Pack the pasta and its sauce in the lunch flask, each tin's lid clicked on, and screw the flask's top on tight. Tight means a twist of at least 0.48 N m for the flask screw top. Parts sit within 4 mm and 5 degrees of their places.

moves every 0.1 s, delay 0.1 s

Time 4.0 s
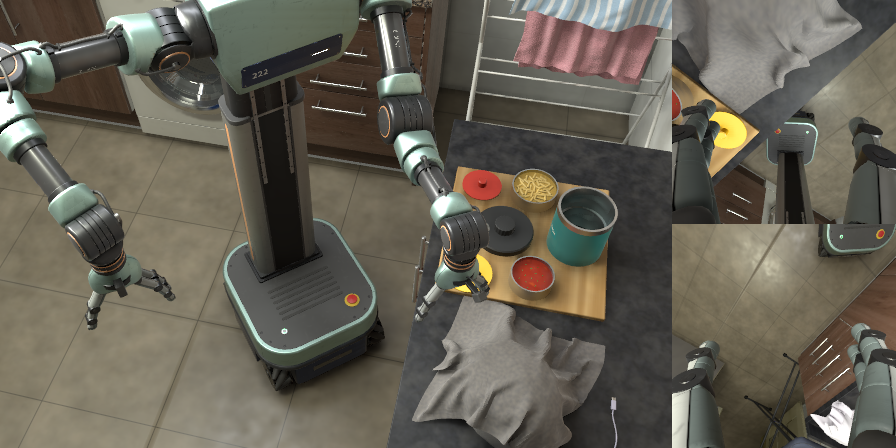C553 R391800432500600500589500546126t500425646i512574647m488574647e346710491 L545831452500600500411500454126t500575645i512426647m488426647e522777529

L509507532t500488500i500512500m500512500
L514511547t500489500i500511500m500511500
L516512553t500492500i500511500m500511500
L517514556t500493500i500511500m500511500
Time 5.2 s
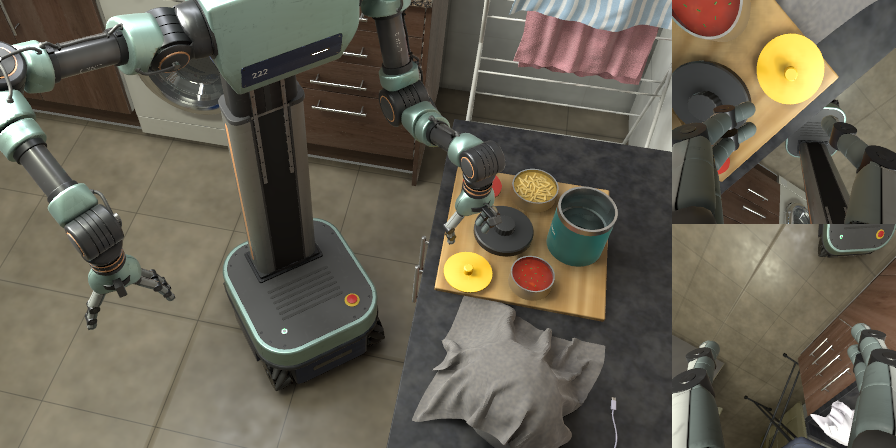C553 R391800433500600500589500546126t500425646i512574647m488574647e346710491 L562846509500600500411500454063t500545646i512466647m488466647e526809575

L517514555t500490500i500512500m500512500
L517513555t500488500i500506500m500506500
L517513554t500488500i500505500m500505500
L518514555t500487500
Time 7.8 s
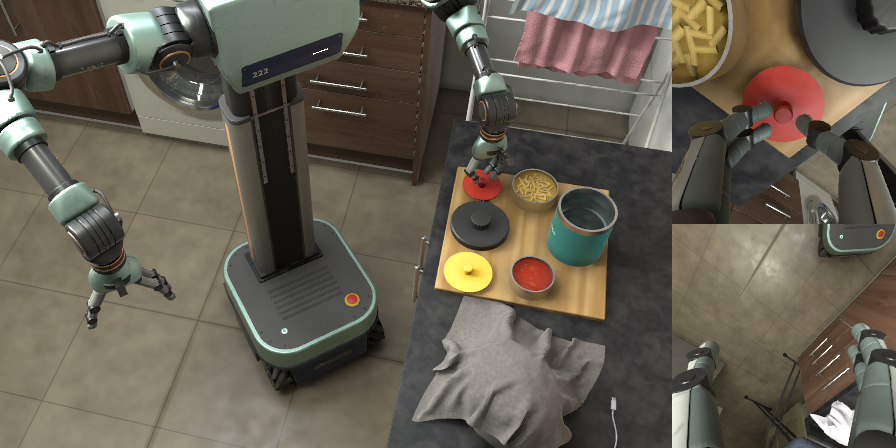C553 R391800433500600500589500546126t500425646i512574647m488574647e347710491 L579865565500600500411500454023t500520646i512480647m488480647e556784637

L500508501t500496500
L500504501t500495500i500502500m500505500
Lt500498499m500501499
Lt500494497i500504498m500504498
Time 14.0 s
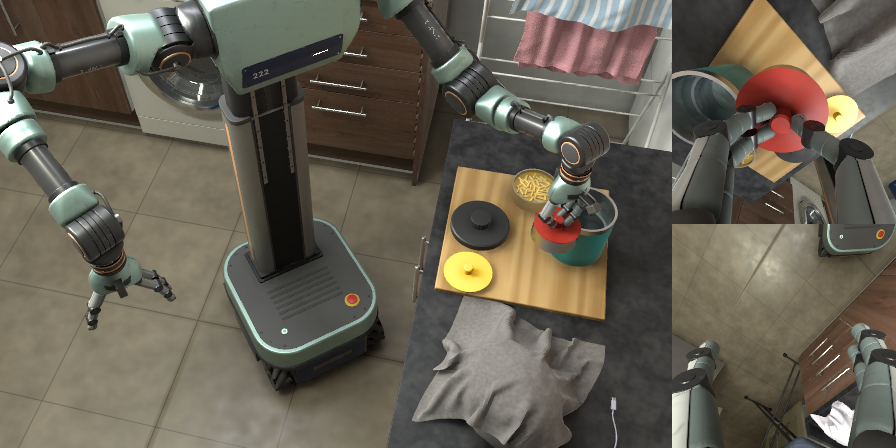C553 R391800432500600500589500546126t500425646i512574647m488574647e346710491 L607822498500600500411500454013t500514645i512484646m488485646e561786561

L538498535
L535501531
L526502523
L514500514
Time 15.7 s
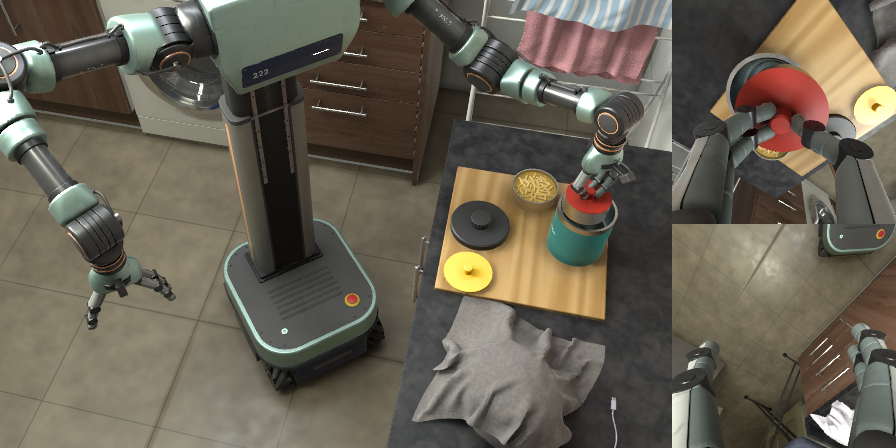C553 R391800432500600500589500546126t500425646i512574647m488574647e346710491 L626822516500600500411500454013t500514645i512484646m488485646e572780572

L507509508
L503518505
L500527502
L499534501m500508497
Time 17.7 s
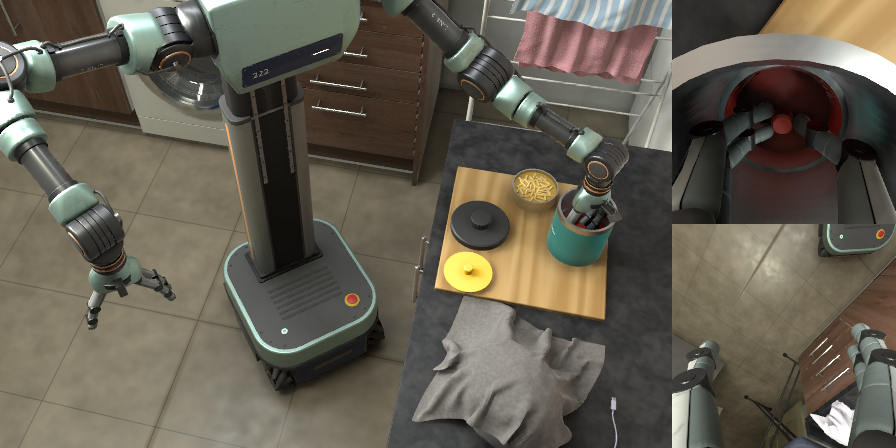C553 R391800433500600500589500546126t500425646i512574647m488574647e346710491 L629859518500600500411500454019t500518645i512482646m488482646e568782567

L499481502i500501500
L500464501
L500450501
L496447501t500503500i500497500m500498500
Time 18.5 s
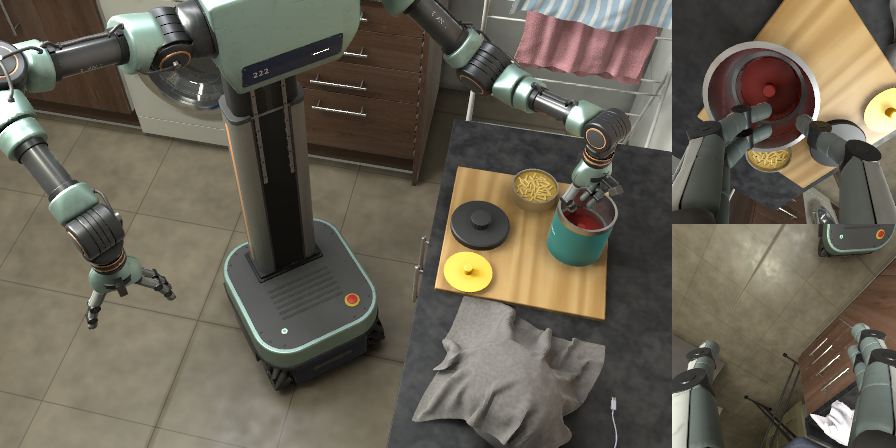C553 R391800433500600500589500546126t500425646i512574647m488574647e346710491 L621833516501600500411501454024t500521645i512480646m488480646e569785575

L443504484
L445513485
L447523487
L449529487
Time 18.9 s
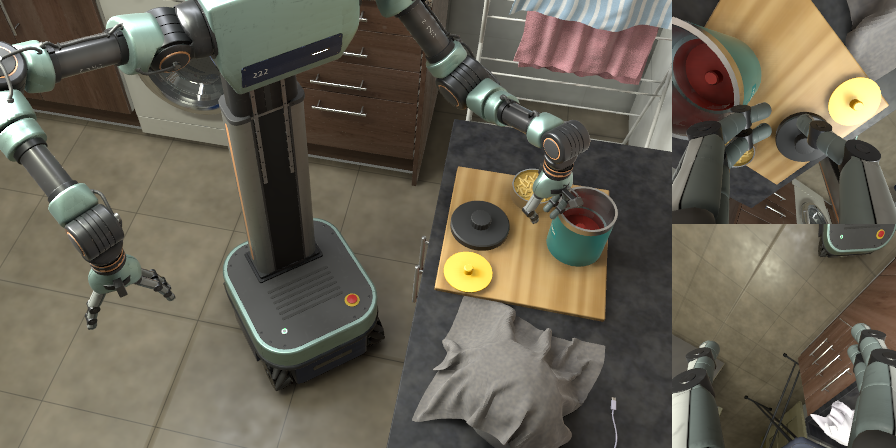C553 R391800433500600500589500546126t500425646i512574647m488574647e346710491 L598836509501600500411501454025t500522646i512480646m488480646e559795575

L452532488
L453533488
L452533488
L453533488
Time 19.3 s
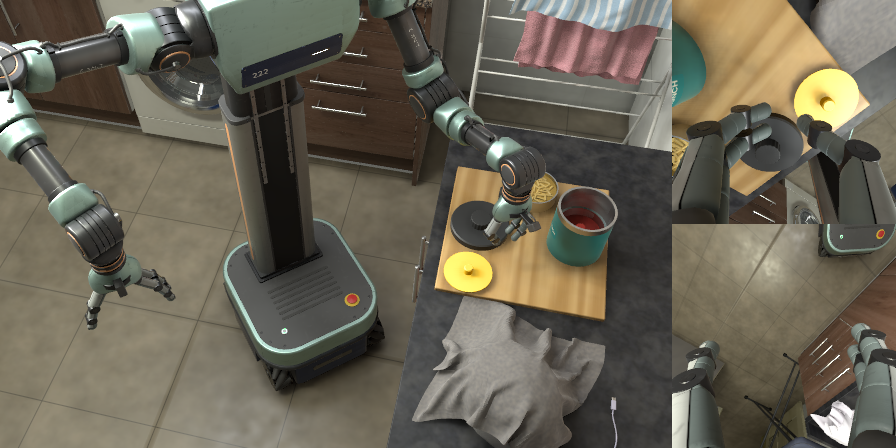C553 R391800433500600500589500546126t500425646i512574647m488574647e346710491 L579849503500600500411500454025t500522646i512480646m488480646e542803572

L459528490
L469521493
L482512496
hold
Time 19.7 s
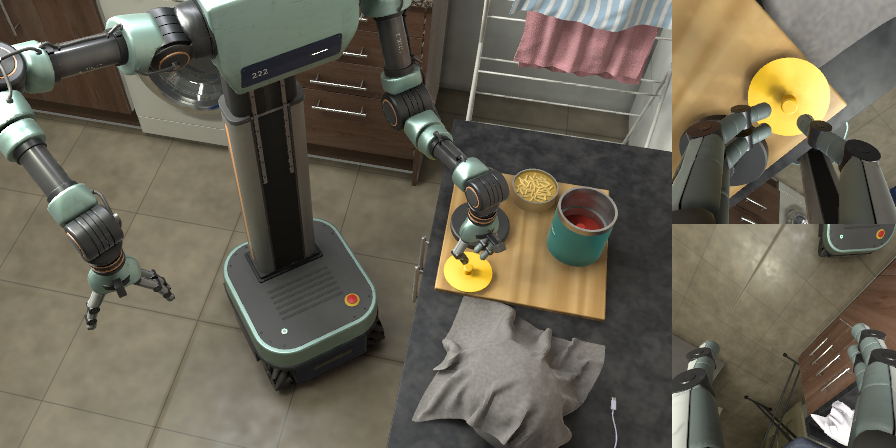C553 R391800432500600500589500546126t500425646i512574647m488574647e346710491 L563860499500600500411500454025t500522646i512480646m488480646e527807570

L501500501
hold
hold
hold
L501498501
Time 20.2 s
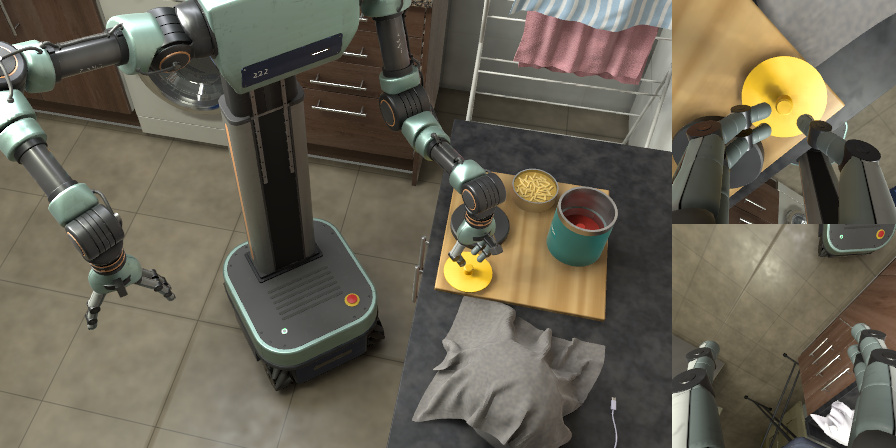C553 R391800433500600500589500546126t500425646i512574647m488574647e346710491 L563861499500600500411500454025t500522646i512480646m488480646e526807569

hold
hold
hold
L500509500
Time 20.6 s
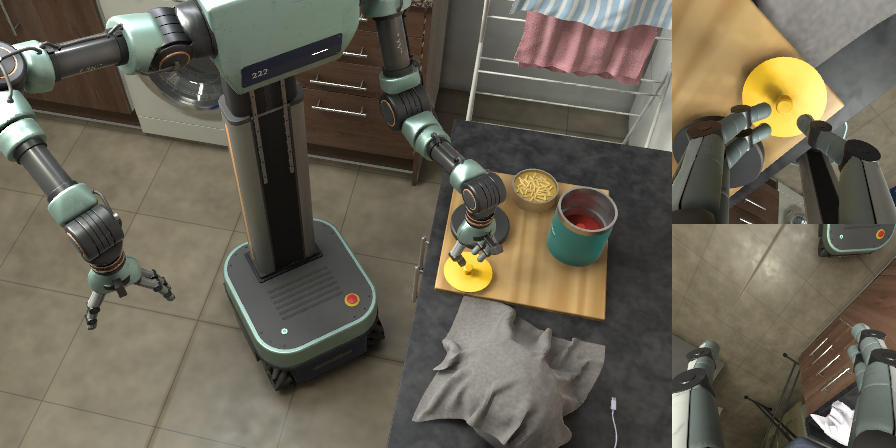C553 R391800433500600500589500546126t500425646i512574647m488574647e346710491 L563860499500600500411500454025t500522646i512480646m488480646e526807569

L500518499t500497500i500503501m500502501
L500521500t500496499i500501500m500501500
L500517500i500502500m500502500
L500513501t500495500i500505500m500505500
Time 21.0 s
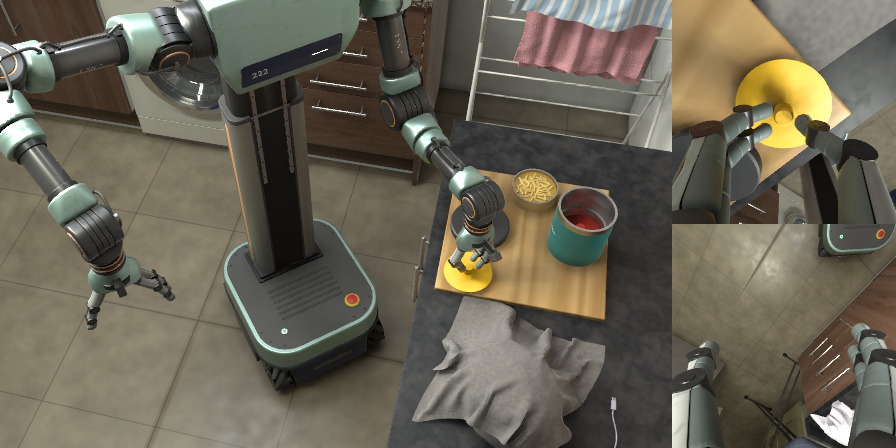C553 R391800432500600500589500546126t500425646i512574647m488574647e346710491 L563867498500600500411500454021t500519645i512481647m488481647e526807569

L500508501
L500504502t500496500i500505500m500505500
Lt500499500i500501500m500501500
Lt500495498i500503499m500503499
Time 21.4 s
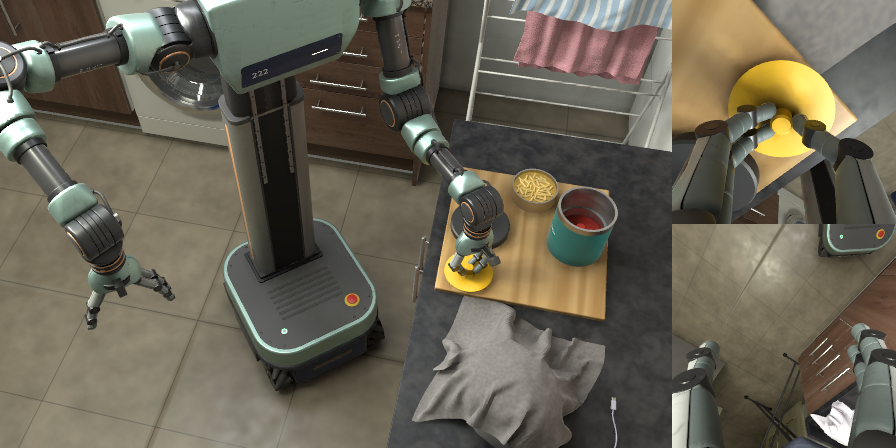C553 R391800433500600500589500546126t500425646i512574647m488574647e346710491 L563870498500600500411500454015t500516646i512484647m488484647e526807569

Lt500491496i500506497m500506497
Lt500489495i500508497m500508497
L501499501
L501496501m500508497
L501490500t500490496i500508497
L502484501
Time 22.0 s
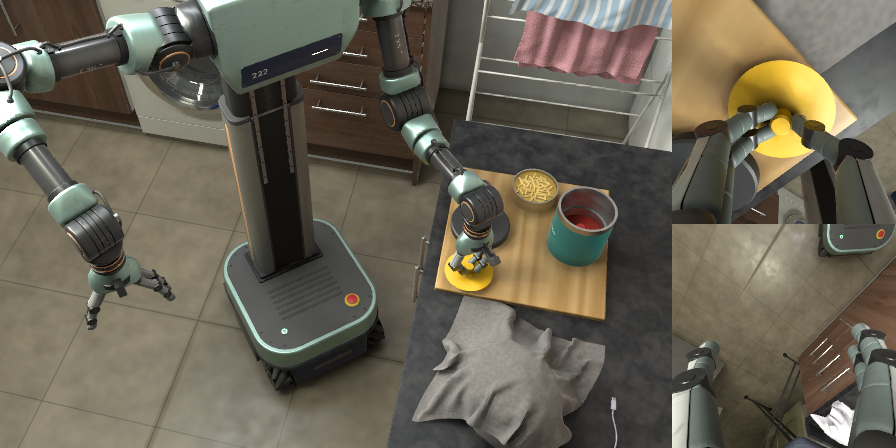C553 R391800432500600500589500546126t500425646i512574647m488574647e346710491 L563870498500600500411500454013t500515645i512485646m488485646e526807569

L508477504
L516472511
L526473525
L533478538
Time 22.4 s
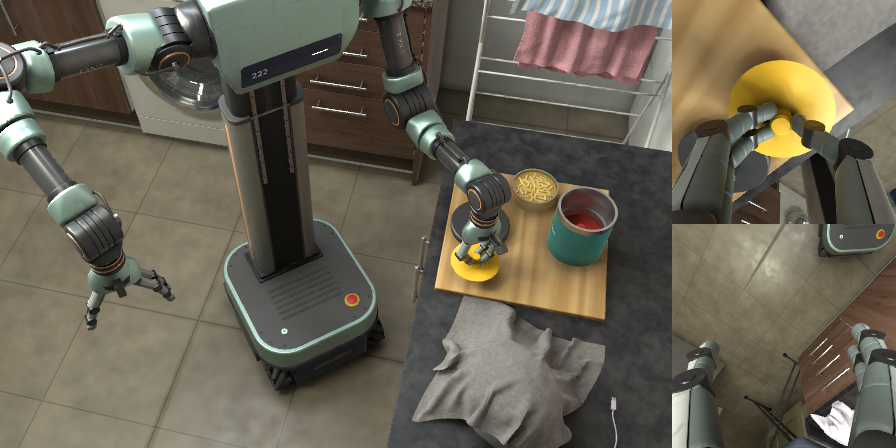C553 R391800432500600500589500546126t500425646i512574647m488574647e346710491 L567860500500600500411500454013t500515645i512485646m488485646e529807570

L537485547
L537491548
L537495550
L537498549
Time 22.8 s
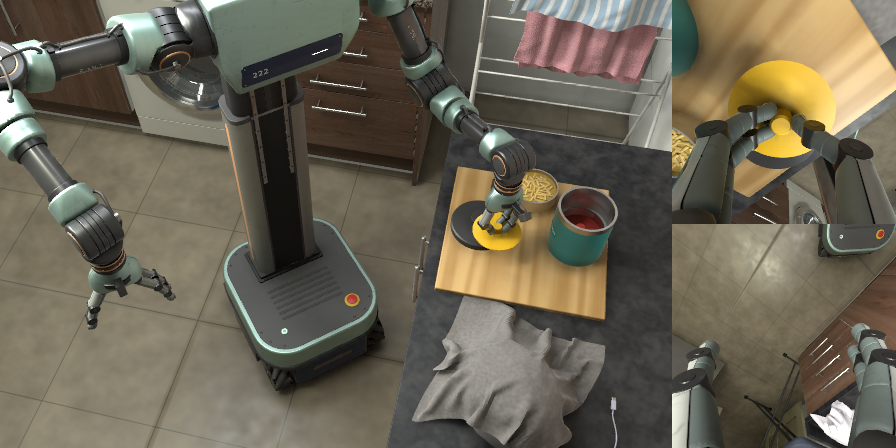C553 R391800433500600500589500546126t500425646i512574647m488574647e346710491 L582855519500600500411500454013t500515645i512485646m488485646e542806586

L536499549
L536500548
L531499542
L525499534
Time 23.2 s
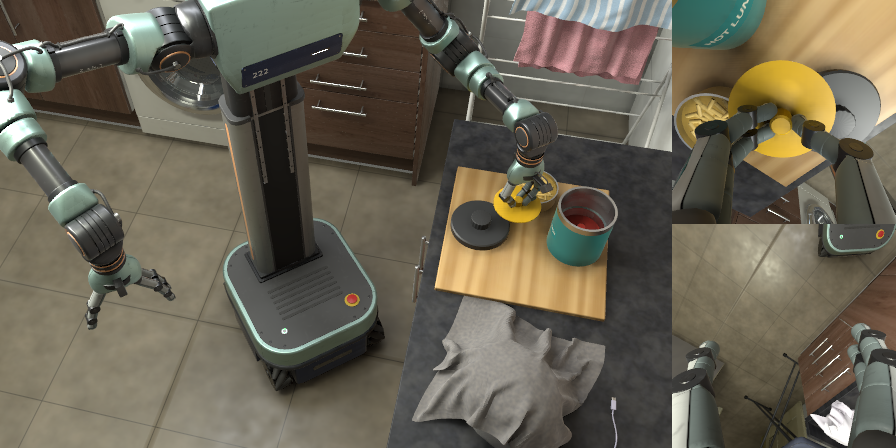C553 R391800433500600500589500546126t500425646i512574647m488574647e346710491 L596855538500600500411500454013t500515645i512485646m488485646e557798606

L514499520
hold
L500500501
hold
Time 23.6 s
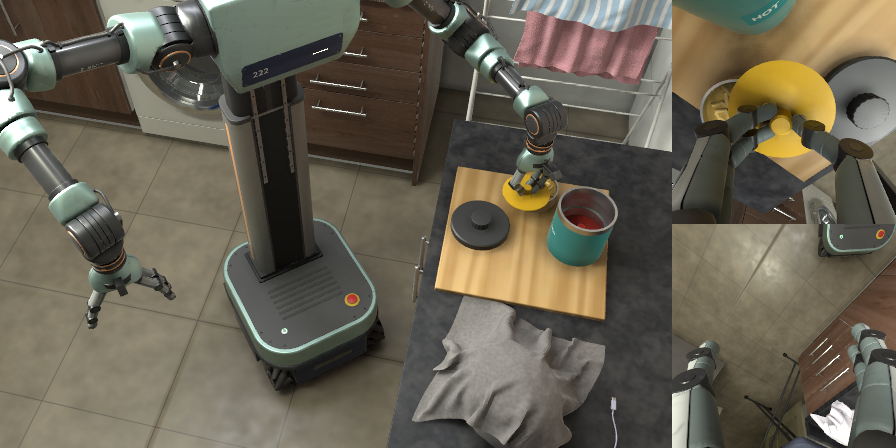C553 R391800433500600500589500546126t500425646i512574647m488574647e347710491 L601855545500600500411500454013t500515645i512485646m488485646e562792614

L501499503
L509500514
L518501525
L520504527
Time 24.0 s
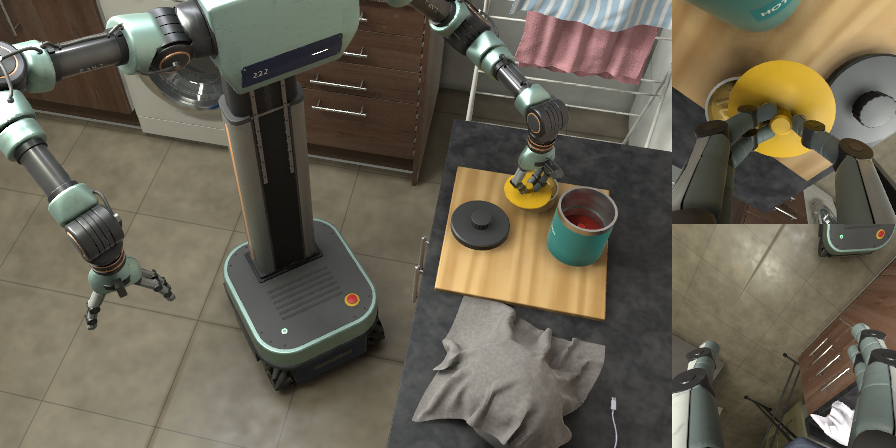C553 R391800432500600500589500546126t500425646i512574647m488574647e346710491 L603855548500600500411500454013t500515645i512485646m488485646e563790616

L516506522
L511509516
L507510509
L503510504
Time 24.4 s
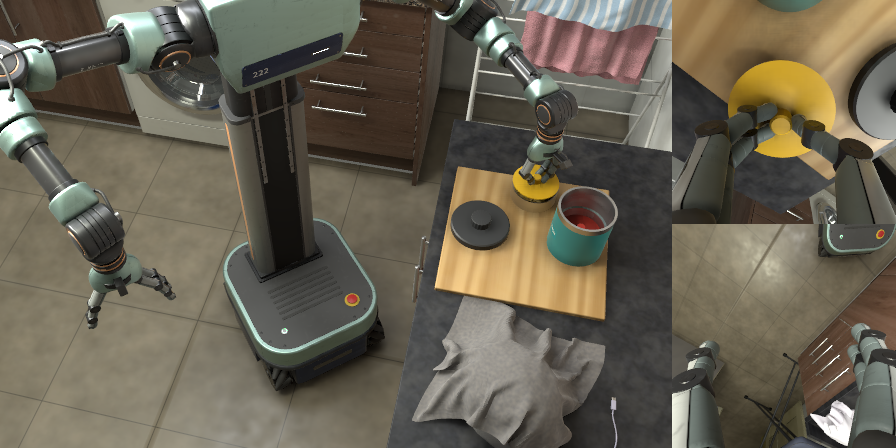C553 R391800433500600500589500546126t500425646i512574647m488574647e347710491 L609858556500600500411500454013t500515645i512485646m488485646e567784622

L500509502
L499509501
L499511501
L500513501
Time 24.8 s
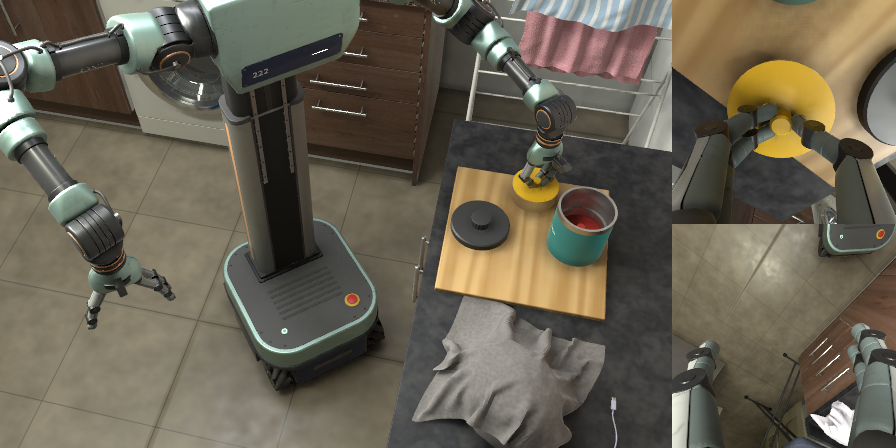C553 R391800433500600500589500546126t500425646i512574647m488574647e347710491 L610862557500600500411500454012t500514645i512485646m488485646e566786621

L500517501
L500518501
hold
hold
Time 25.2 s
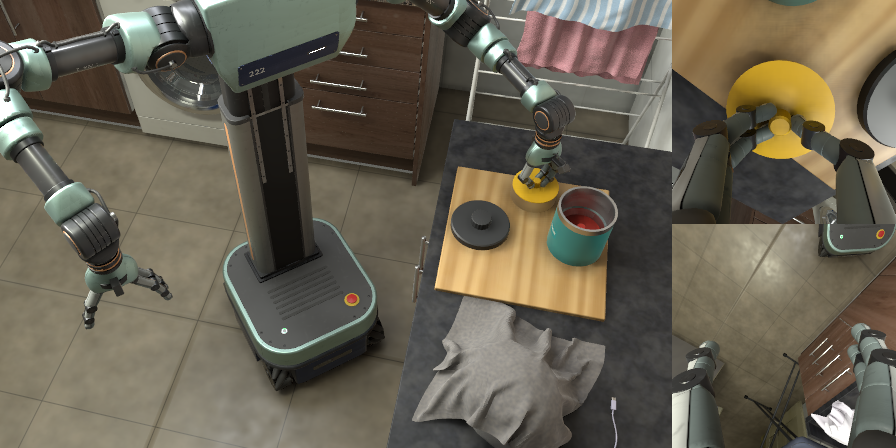C553 R390800433501600500589499546126t500425646i512574647m488574647e347709491 L610862556501600500411501454012t500514644i512485645m488484645e565788619

L501507502
L501496502
L501484501
L501469499
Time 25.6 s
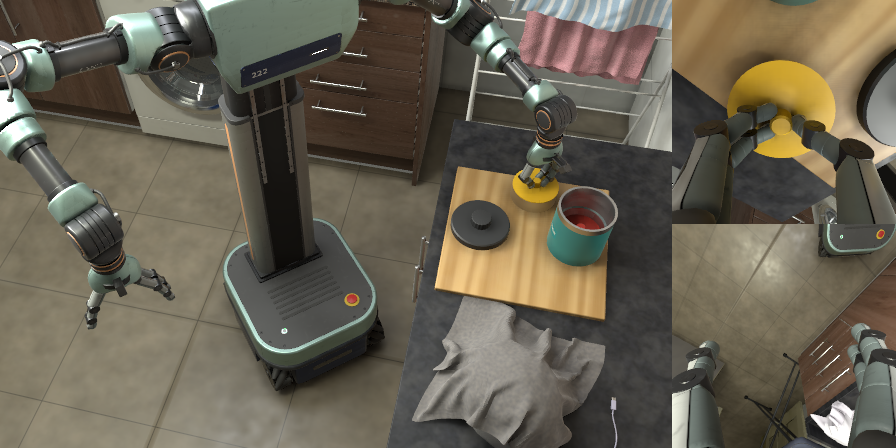C553 R391800433500600500589500546126t500425646i512574647m488574647e347710491 L610862557500600500411500454013t500515645i512485646m488485646e565787620

L500453497
L500444496
L502440494
L504443492
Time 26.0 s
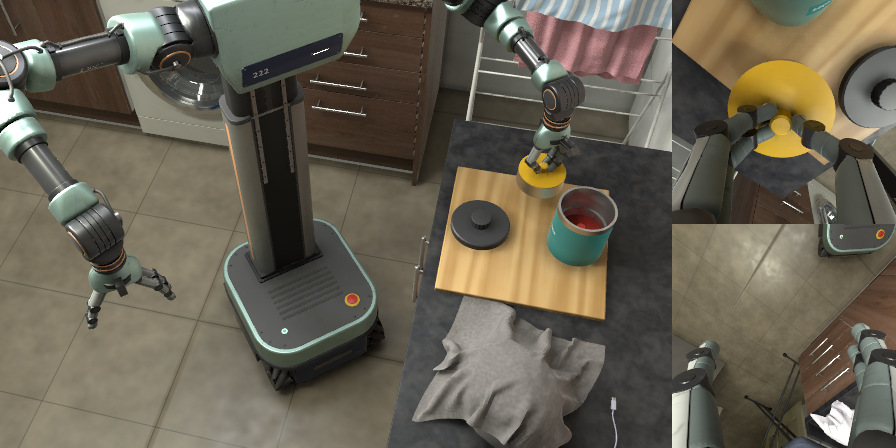C553 R391800433500600500589500546126t500425646i512574647m488574647e346710491 L611846555500600500411500454013t500515645i512485646m488485646e573776624

L507448489
L509454484
L513467476
L516481468
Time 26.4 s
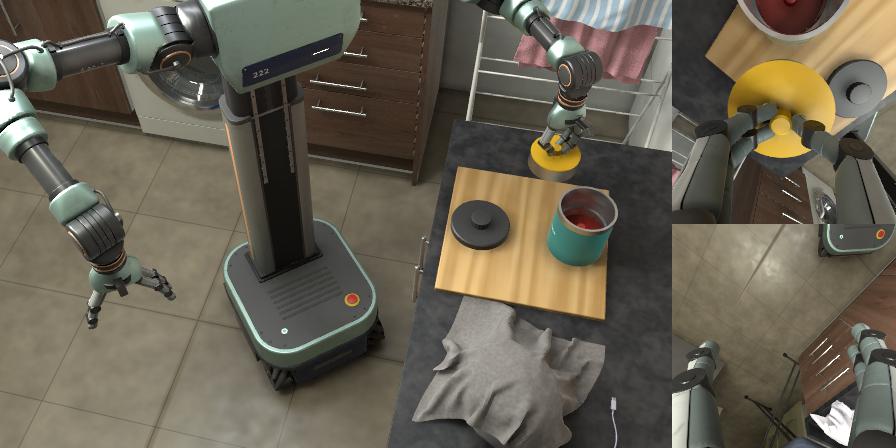C553 R391800433500600500589500546126t500425646i512574647m488574647e347710491 L614823549500600500411500454013t500515645i512485646m488485646e579766622

L520492459
L522498454
L520502457
L515503466
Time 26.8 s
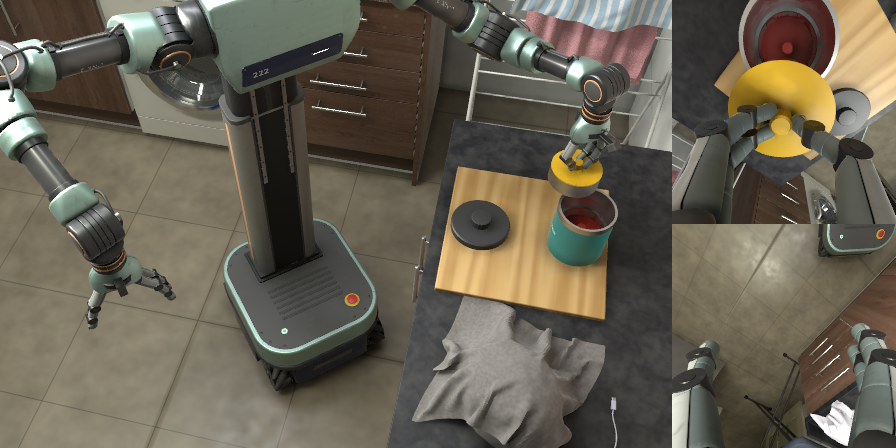C553 R391800433500600500589500546126t500425646i512574647m488574647e347710491 L623820532499600500411499454013t500515645i512485646m488485646e576780597

L509501481
hold
hold
hold
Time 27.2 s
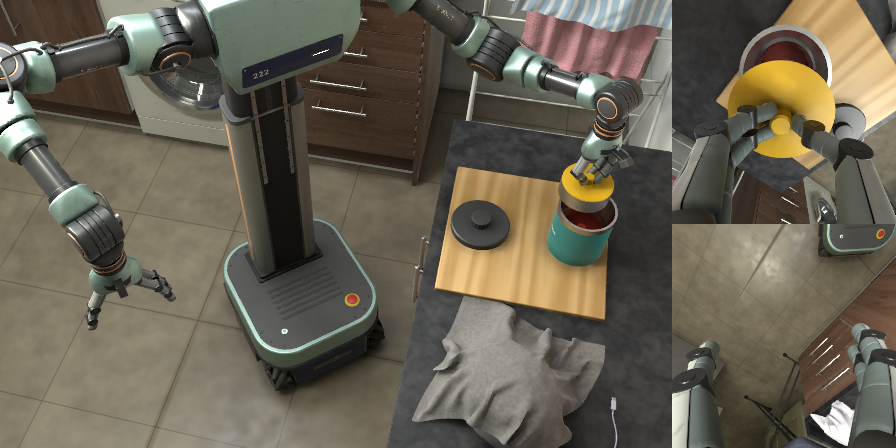C553 R391800432500600500589500546126t500425646i512574647m488574647e346711491 L626821525500600500411500454013t500515645i512485646m488484646e575781582

hold
hold
L499499500
L498499500
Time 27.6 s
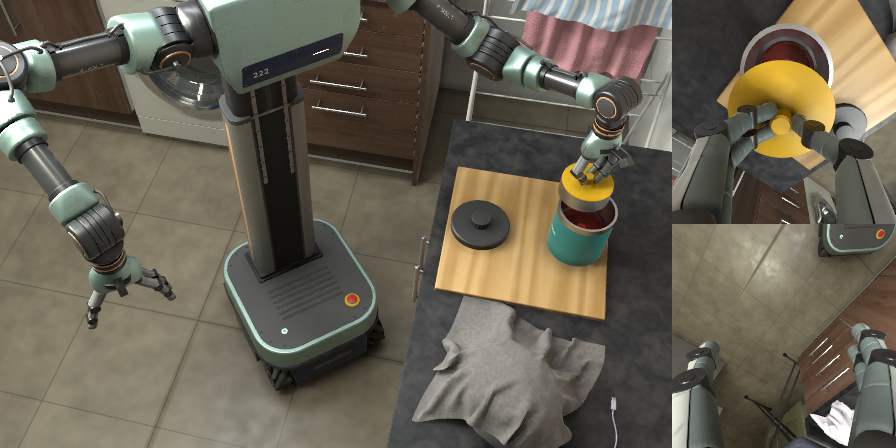C553 R391800433500600500589500546126t500425646i512574647m488574647e346710491 L627822525500600500411500454013t500515645i512485646m488484646e575781583

hold
hold
hold
hold
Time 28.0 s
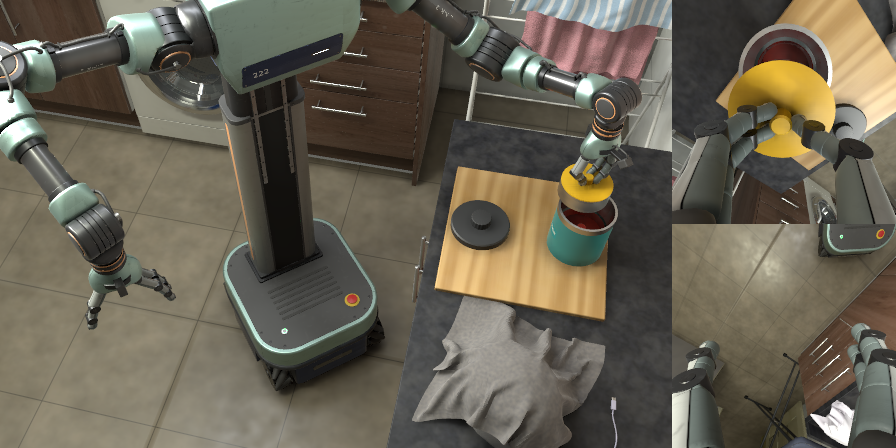C553 R391800433500600500589500546126t500425646i512574647m488574647e346710491 L626822525500600500411500454013t500515645i512485646m488485646e574781583

L504500491
L507502482
L506505481
L503509488
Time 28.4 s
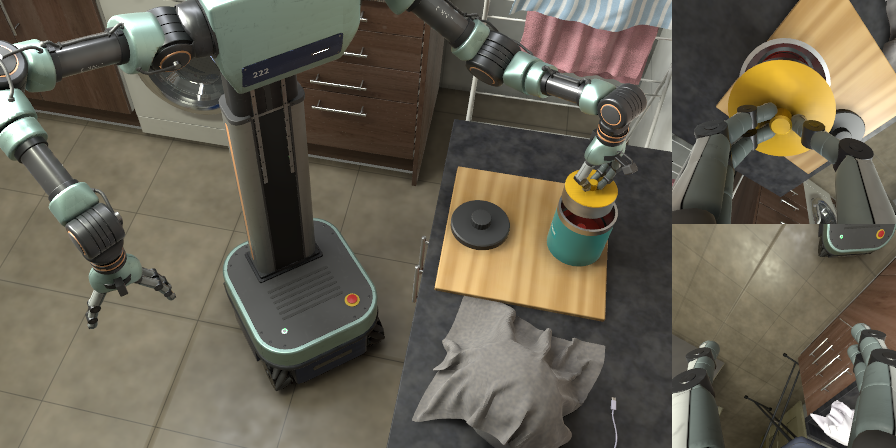C553 R391800433500600500589500546126t500425646i512574647m488574647e346710491 L628822521500600500411500454013t500515645i512485646m488484646e574780578

L502512496
L500516500
L499521502
L499527502
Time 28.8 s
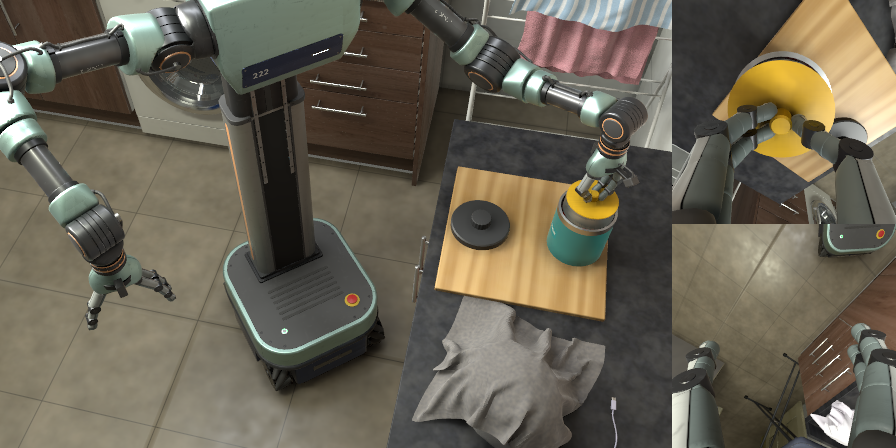C553 R391800432500600500589500546126t500425646i512574647m488574647e346711491 L629829518500600500411500454013t500514645i512485646m488484646e573780573

L499528502
L499524500
L499518500
L499512501t500492497i500506498m500506498
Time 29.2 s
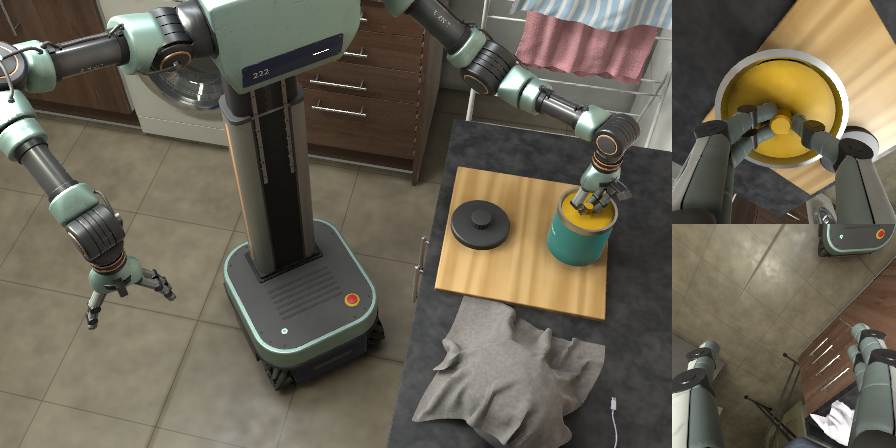C553 R391800433500600500589500546126t500425646i512574647m488574647e346710491 L629839518500600500411500454013t500515645i512485646m488484646e571782572

Lt500497499i500502499m500502499
L499498502t500501500i500499500m500499500
Lt500502500i500498500m500498500
Lt500503500i500497500m500497500
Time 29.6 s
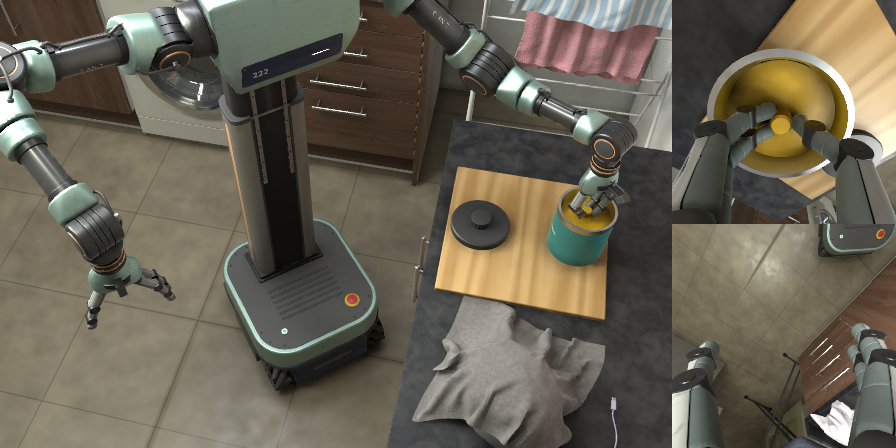C553 R391800433500600500589500546126t500425646i512574647m488574647e346710491 L629842518500600500411500454015t500516645i512484646m488483646e570783572

Lt500503500i500497500m500497500
Lm500498500
Lt500502500
Lt500502500i500499500
hold
L500499502
Lt500501500
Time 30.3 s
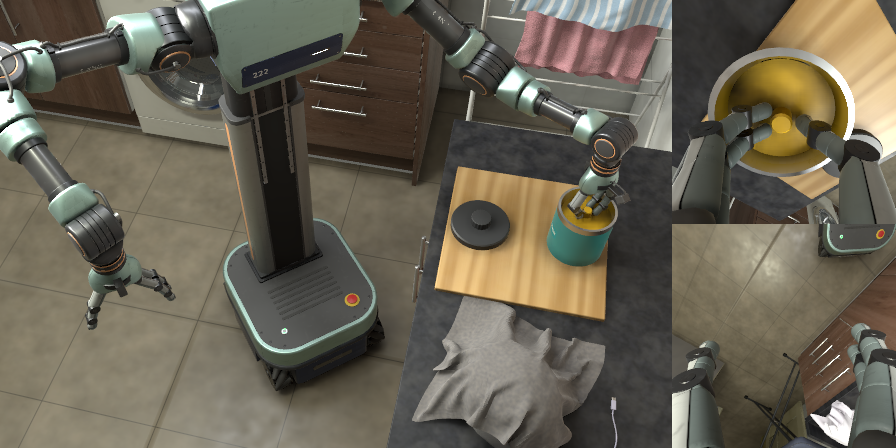C553 R391800433500600500589500546126t500425646i512574647m488574647e346710491 L629842518500600500411500454023t500521645i512480646m488480646e570783572

Lm500499500
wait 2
L498485502t500509500i500491500m500491500
L493473503500499500500t500516500i500484500m500484500
L478472508499493500500m500486500
L461482515500486500500
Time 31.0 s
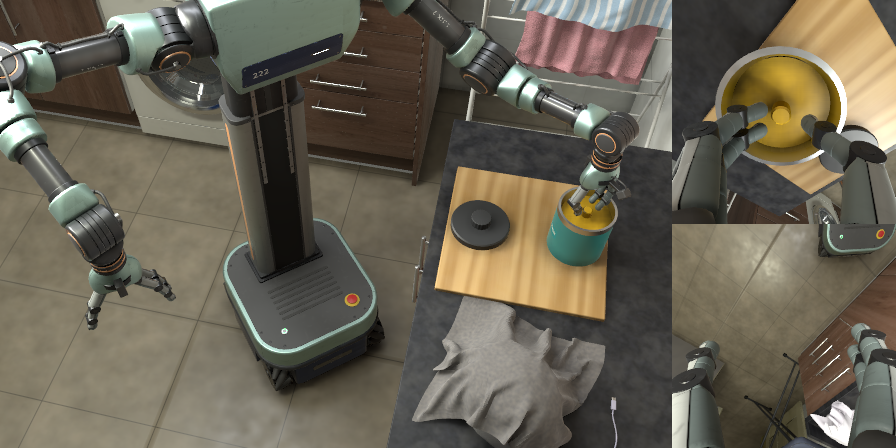C553 R391800432500600500589500546126t500425646i512574647m488574647e346710491 L628837518500600500411500453039t500529645i512473647m488473647e571783574

L450491519500482500500
L446497519500480501500
L446509518500480501500
L450520515500480501500
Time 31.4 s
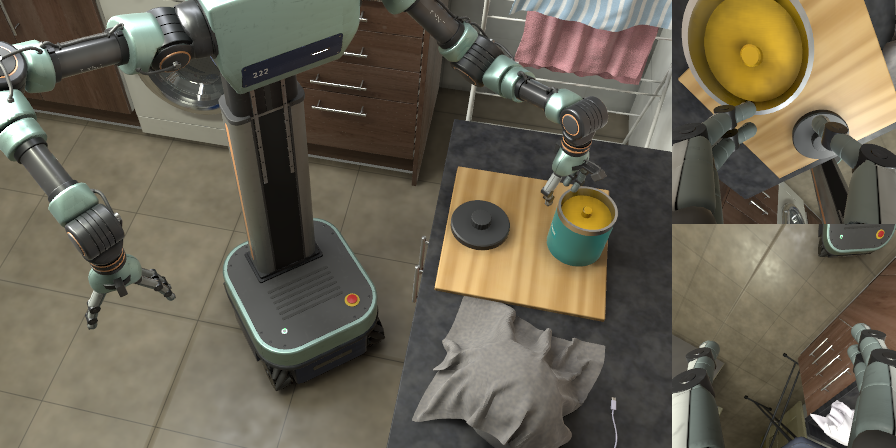C553 R391800433500600500589500546126t500425646i512574647m488574647e346710491 L613832524501600500422501438055t500537645i512465646m488464646e567791590

L452530513500480501500
L455534511500480501500
L457537511500480501500
L458536511500481501500
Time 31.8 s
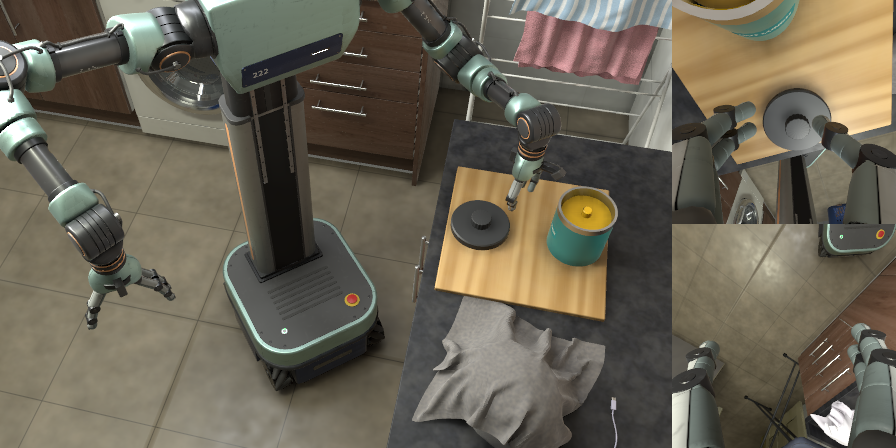C553 R391800433500600500589500546126t500425646i512574647m488574647e347710491 L590843530501600500445500416056t500537645i512464646m488464646e557799601

L462533510500481500500
L471525507499482500500
L483515504500487500500
hold
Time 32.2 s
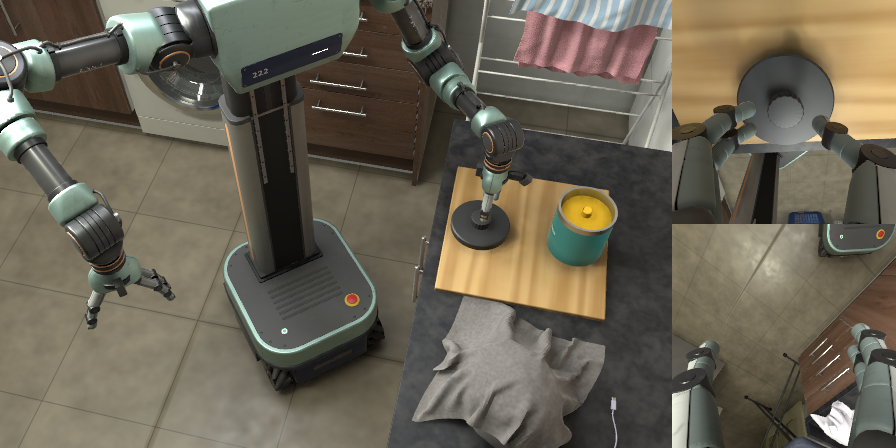C553 R391800433500600500589500546126t500425646i512574647m488574647e347710491 L575856533500600500470500405056t500537645i512464646m488464646e543806605

L500500501
hold
hold
hold
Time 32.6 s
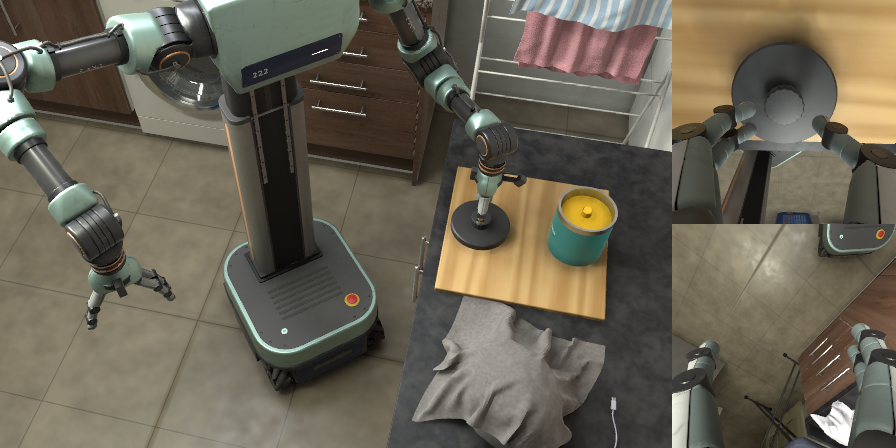C553 R391800433500600500589500546126t500425646i512574647m488574647e347710491 L573858533500600500474500403056t500537645i512464646m488464646e541807605

L501509501
L502518500
L501521499
L500518499t500496500i500504500m500504500
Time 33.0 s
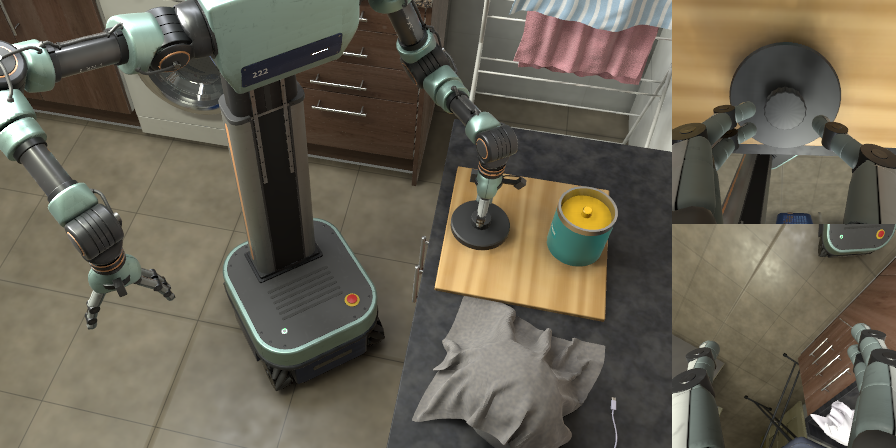C553 R391800433500600500589500546126t500425646i512574647m488574647e347710491 L574862533500600501474501403056t500537645i512464646m488464646e540807605

L500513501499500500500t500495500i500505500m500505500
L500508502t500495500i500505500
Lt500495500i500505500m500505500
L500501501t500495500i500505500m500505500
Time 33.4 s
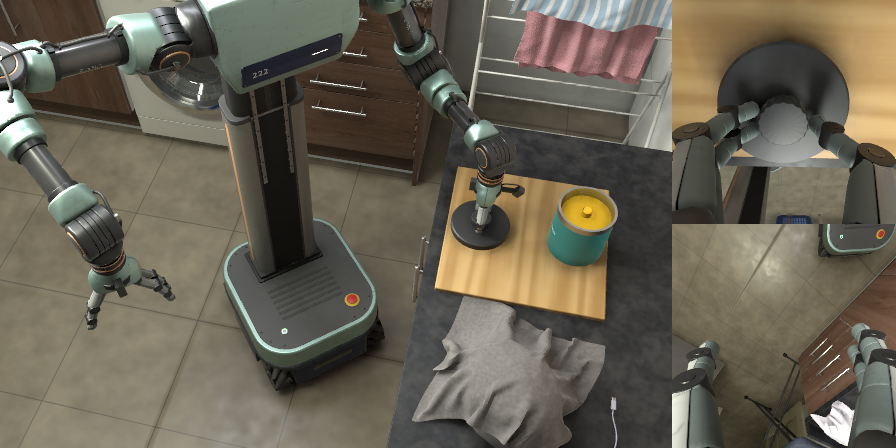C553 R391800433500600500589500546126t500425646i512574647m488574647e347710491 L574868533500600500474500403048t500533645i512468647m488468646e538808604

Lt500501500i500505500m500505500
Lt500497500i500502500m500502500
Lt500491498i500506499m500505499
L500498501t500484496i500509498m500509498
L500496501500499500500t500483495i500511497m500511497
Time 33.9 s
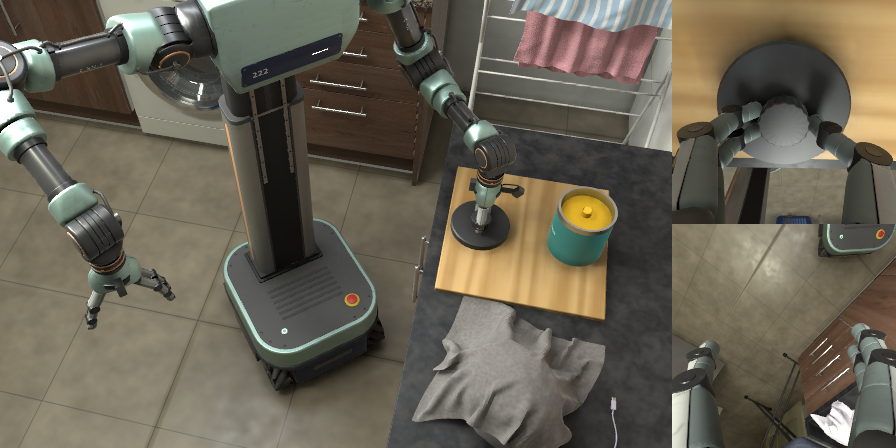C553 R391800433500600500589500546126t500425646i512574647m488574647e347710491 L574868533500600500474500403043t500531645i512471647m488471647e538808604

L501491501500494500500i500513497m500512497
L503485500500489500500t500484496
L509472499500486500500
L515460497500485500500
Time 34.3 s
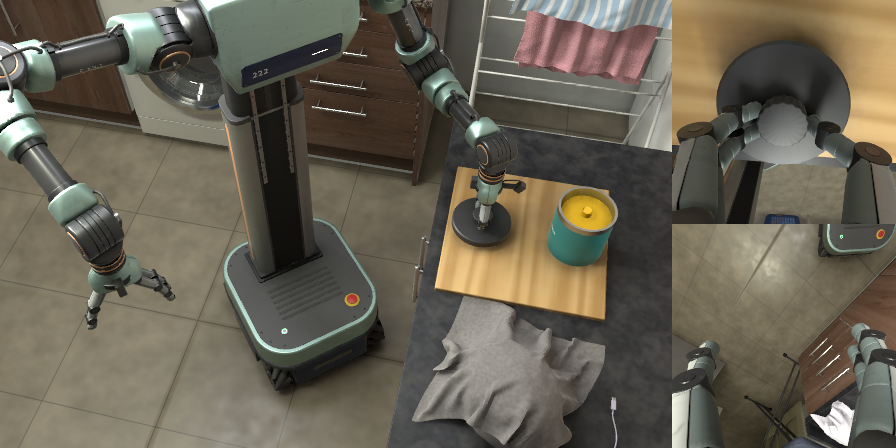C553 R391800433500600500589500546126t500425646i512574647m488574647e347710491 L574864533500600500484500401041t500529645i512471647m488471647e539807604

L520451496500485500500
L522450495500485500500
L524449495500486500500
L525449495500487500500
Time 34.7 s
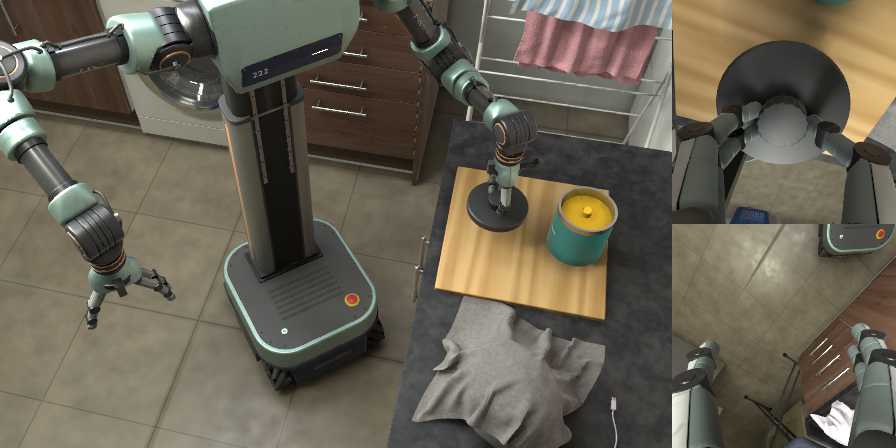C553 R391800433500600500589500546126t500425646i512574647m488574647e347710491 L583845530500600500506500400041t500529645i512471647m488471647e550803603

L527456495500491500500
L531464493500493500500
L539477491500492500500
L548488489500488500500
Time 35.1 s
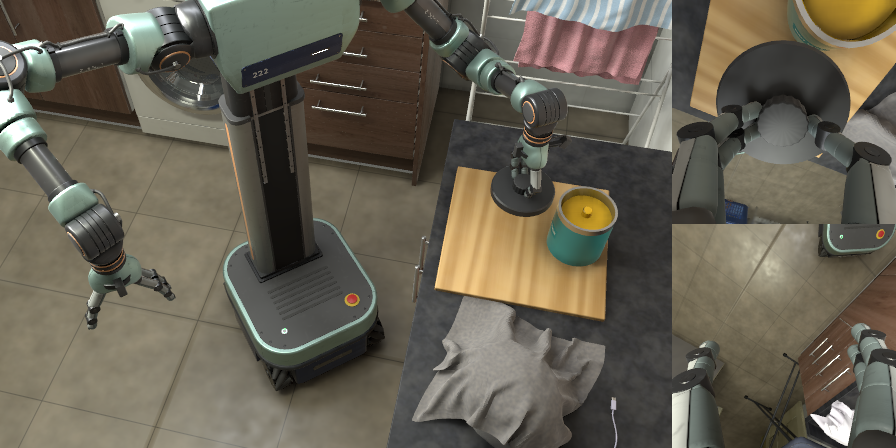C553 R391800433500600500589500546126t500425646i512574647m488574647e346710491 L595828528500600500519500402041t500529645i512471647m488471647e563794598

L553496487500484500500
L553500487500483500500
L545502489500485500500
L535502492499488499500
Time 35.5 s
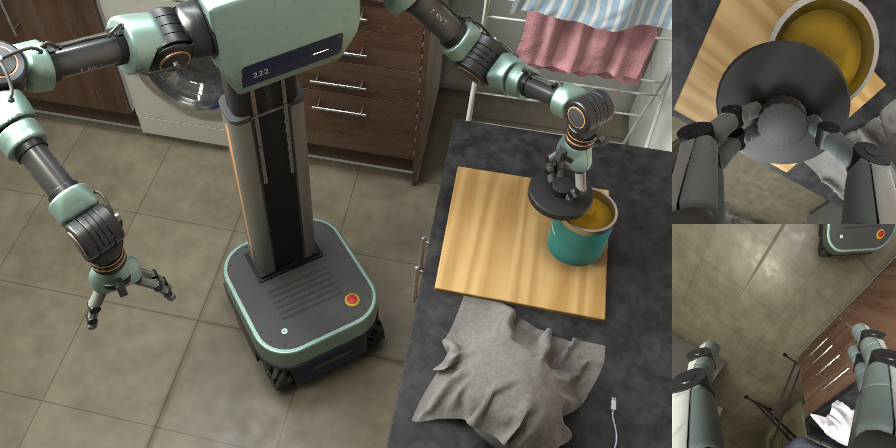C553 R391800433500600500589500546126t500425646i512574647m488574647e346710491 L616827522499600501539501408041t500529645i512471647m488471647e569788586

L518501497499493498500
L506500500
hold
L499499501500500500500
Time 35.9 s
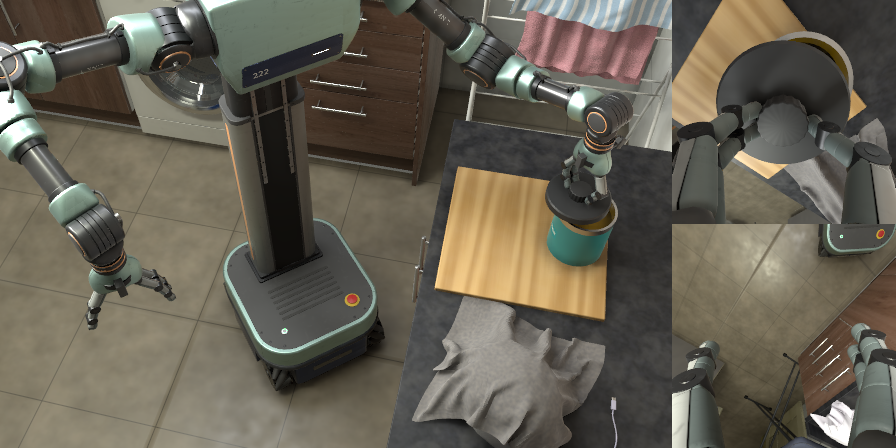C553 R391800433500600500589500546126t500425646i512574647m488574647e346710491 L623828521500600500547500412041t500529645i512471647m488471647e571784580

hold
hold
hold
hold
